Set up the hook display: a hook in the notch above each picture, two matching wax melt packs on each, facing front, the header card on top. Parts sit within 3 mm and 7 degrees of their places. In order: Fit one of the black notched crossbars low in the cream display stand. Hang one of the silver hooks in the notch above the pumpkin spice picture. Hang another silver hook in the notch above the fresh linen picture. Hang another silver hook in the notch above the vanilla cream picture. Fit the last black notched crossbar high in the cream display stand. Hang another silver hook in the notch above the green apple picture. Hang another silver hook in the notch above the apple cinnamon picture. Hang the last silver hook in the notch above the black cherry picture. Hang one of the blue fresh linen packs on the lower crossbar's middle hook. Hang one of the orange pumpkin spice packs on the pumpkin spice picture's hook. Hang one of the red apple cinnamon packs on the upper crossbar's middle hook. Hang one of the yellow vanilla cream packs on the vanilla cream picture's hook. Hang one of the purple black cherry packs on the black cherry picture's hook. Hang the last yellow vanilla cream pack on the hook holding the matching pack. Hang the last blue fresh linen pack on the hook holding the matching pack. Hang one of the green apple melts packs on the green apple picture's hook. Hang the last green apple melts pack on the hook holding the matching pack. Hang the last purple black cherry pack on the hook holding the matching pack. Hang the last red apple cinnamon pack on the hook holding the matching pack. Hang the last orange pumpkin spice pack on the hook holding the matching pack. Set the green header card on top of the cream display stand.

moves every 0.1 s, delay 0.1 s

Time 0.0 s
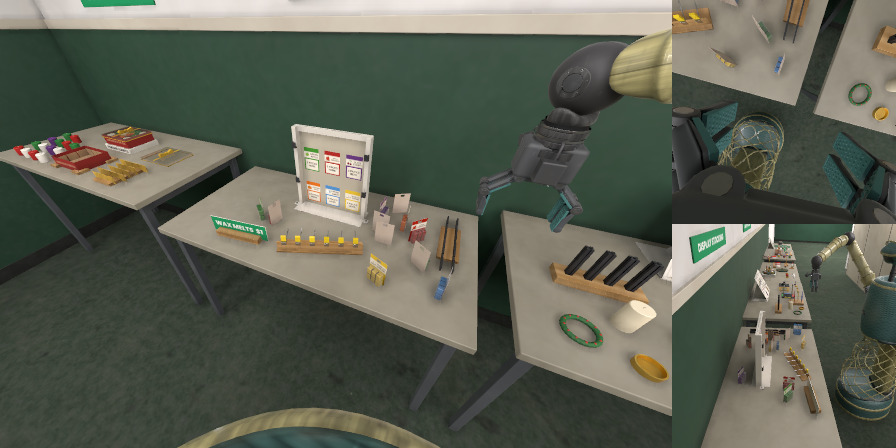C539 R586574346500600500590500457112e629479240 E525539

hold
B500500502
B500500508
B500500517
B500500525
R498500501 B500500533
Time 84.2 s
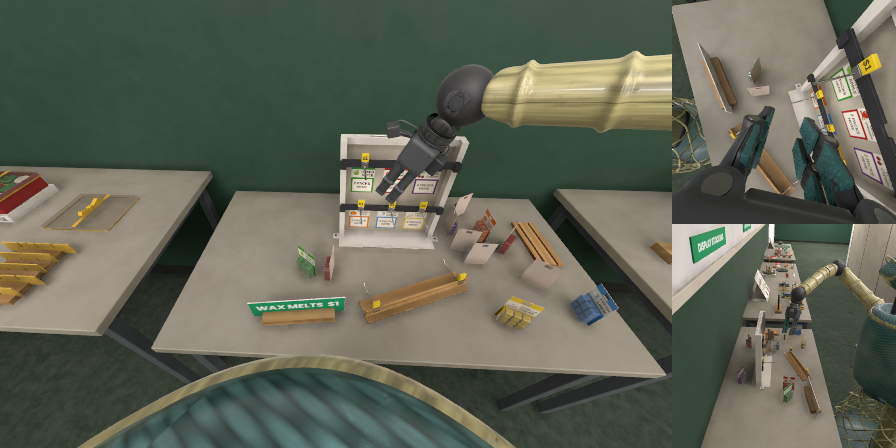C545 R536590367466592519548500588036e640517273 E533545

R528518493499467499500e525545501
R530520495499468499500e520543503
R531521497499468499500e515537503
R532521498500468499500e510532504
R532521498500468498500e507528504
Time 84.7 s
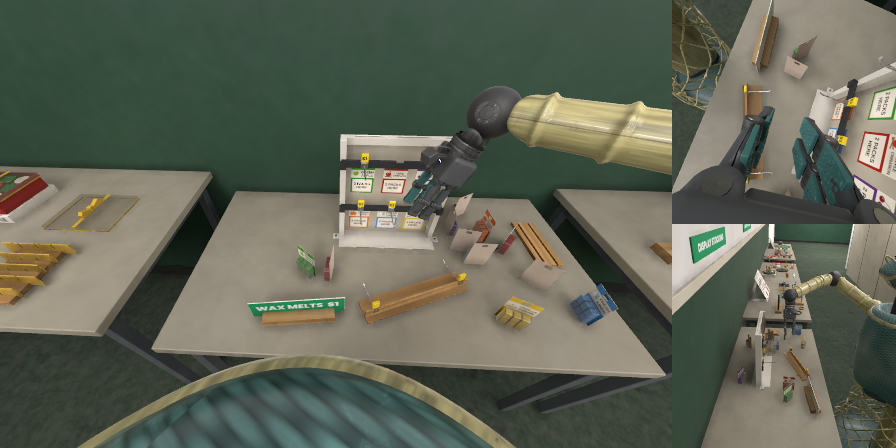C545 R551600364463593498493500600036e649536274 E533545

R532522499500467498500
R531523499501467499500
R530523499501467499500e501520507
R529524499501468498500e500518507
R527525500501468498500e498516508
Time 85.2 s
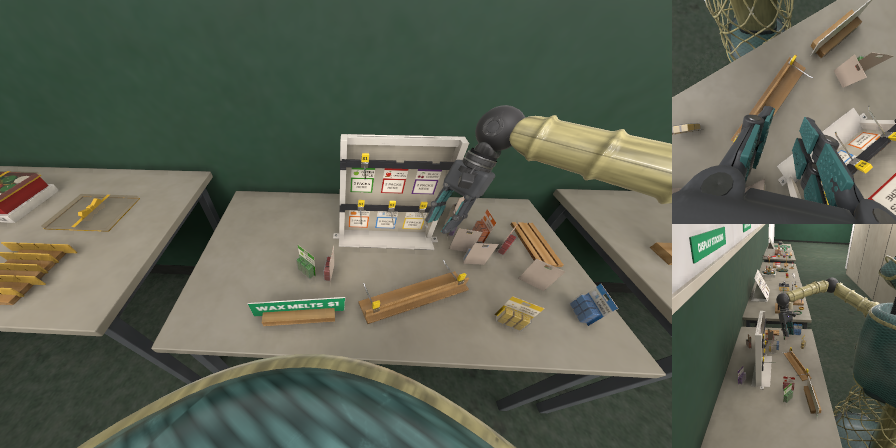C545 R571614363474594477432499573036e652552277 E533545

R525526500501468498500e498514507
R524526500501467498500e498515507
R522528500501467499500
R520530500502467499500
R518530500502468499500e499513504
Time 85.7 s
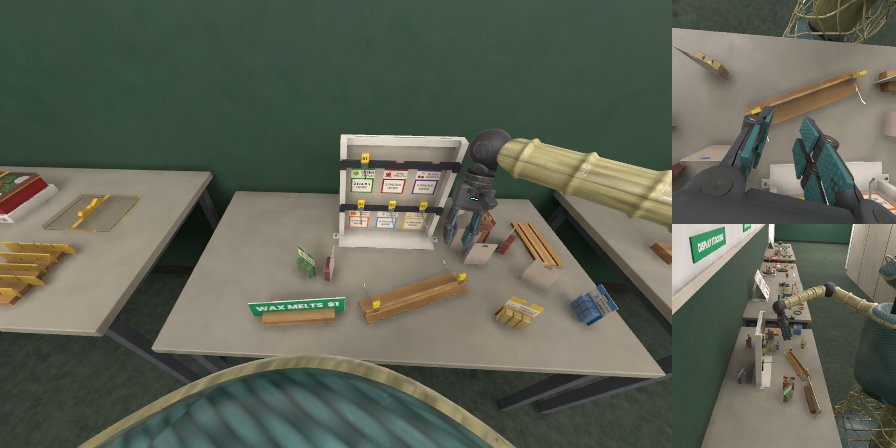C545 R584629362493595469402499519036e651560280 E533545

R515529500502469499500e499514504
R512530501502471499500e499510503
R508528500501476500500e499510503
R505524498501483500500e501511500
R503519497501491500500
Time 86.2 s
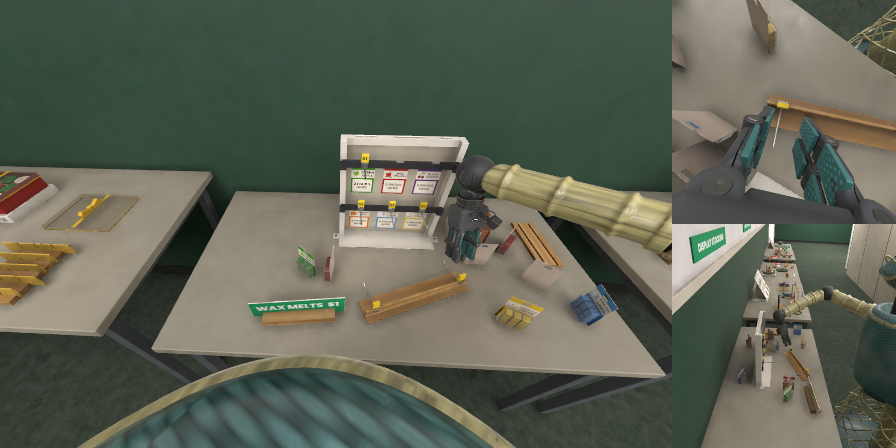C545 R590644362508595471404499473036e651566281 E533545

R502514496
R501507498
hold
hold
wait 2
R500506498
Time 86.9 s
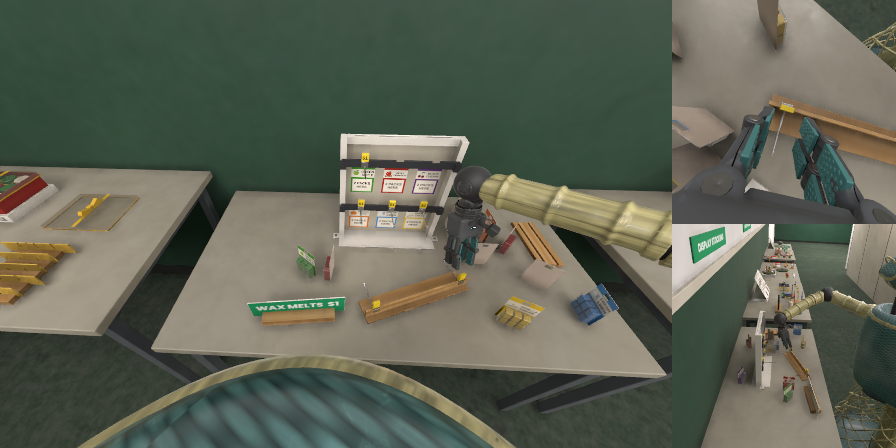C545 R590648361509595472405500469036e652568281 E533545

R502513495
R503518493e503511497
R503519493e503512497
R502516494e502509498
R502510496500500500476e503505496
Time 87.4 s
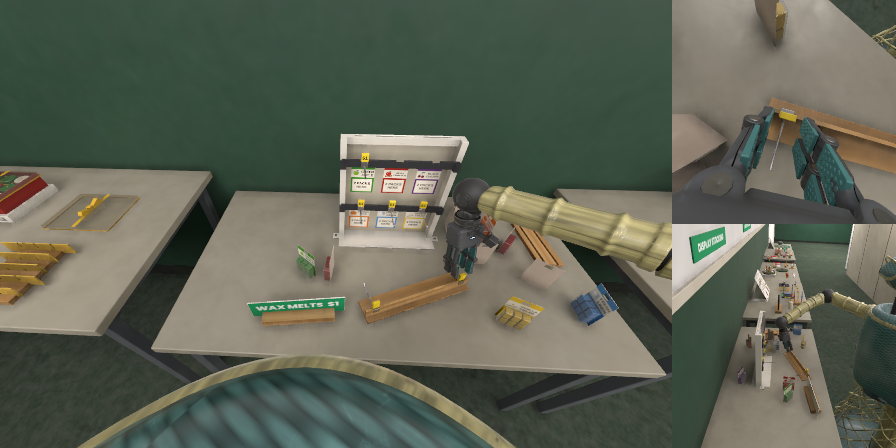C545 R592657358509595472405500469036e653573279 E533545

R501504498
hold
hold
R499500500
hold
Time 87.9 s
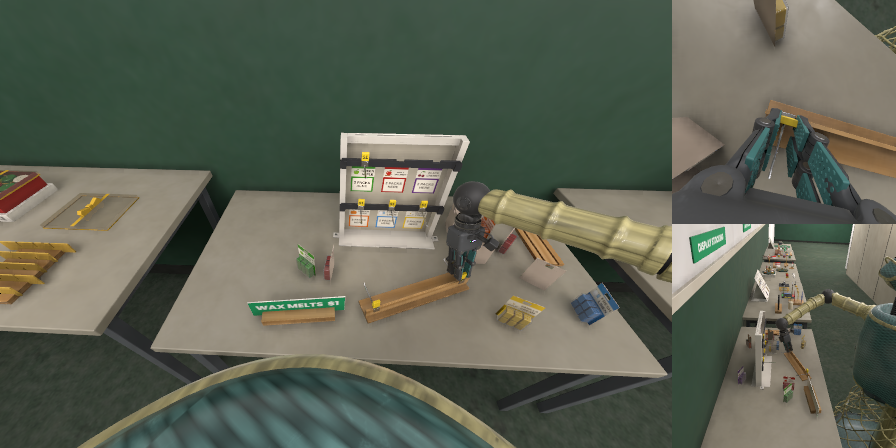C545 R592658358509595472405500469019e654572279 E533545

R500498500
R500489500
R499478500500501500500
R498468500500507500500e503486495
R497462500500513500500e502486496
R495460500500522500500e502483495
